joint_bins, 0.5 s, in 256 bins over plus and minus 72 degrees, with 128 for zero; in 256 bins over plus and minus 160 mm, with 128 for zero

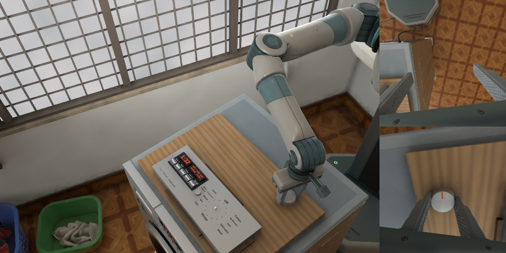R joints 101 13 -104 81 -78 86 -5, 651 -38 45, -4 -10 -99, 94 -34 0, 48. L joints 120 49 -90 110 -64 104 -115, 509 262 268, 0 0 -100, 0 100 0, 128. Torso joints 712. Camera 1179 242 1049, -37 -53 -76, -76 64 -8

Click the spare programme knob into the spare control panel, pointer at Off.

132 128 131 126 131 133 124 76 128 128 128 128 128 128 128 255 128
